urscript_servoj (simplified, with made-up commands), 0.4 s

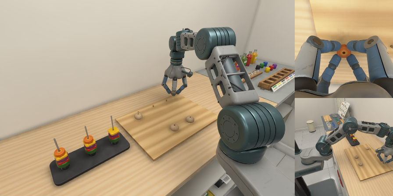R joints 22 3 46 64 0 70 -69, 662 -274 66, 0 0 -100, 72 69 0, 25, tips 0 -22 156, 22 0 156, 0 22 156, -22 0 156. Torso joints 581. Base. Camera 115 343 516, 67 -53 -52, -62 -78 -1
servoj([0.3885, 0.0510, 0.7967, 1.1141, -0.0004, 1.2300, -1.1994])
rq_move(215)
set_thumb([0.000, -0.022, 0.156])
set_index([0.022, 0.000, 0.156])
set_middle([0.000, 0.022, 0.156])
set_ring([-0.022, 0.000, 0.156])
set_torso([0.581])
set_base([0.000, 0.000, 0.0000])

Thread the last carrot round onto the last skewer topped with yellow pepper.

servoj([0.2983, 0.0306, 0.5810, 1.3993, 0.0007, 1.1608, -1.0905])
rq_move(239)
set_thumb([0.000, -0.012, 0.151])
set_index([0.006, 0.000, 0.148])
set_middle([0.000, 0.007, 0.149])
set_ring([-0.007, 0.000, 0.149])
set_base([0.000, 0.000, 0.0003])
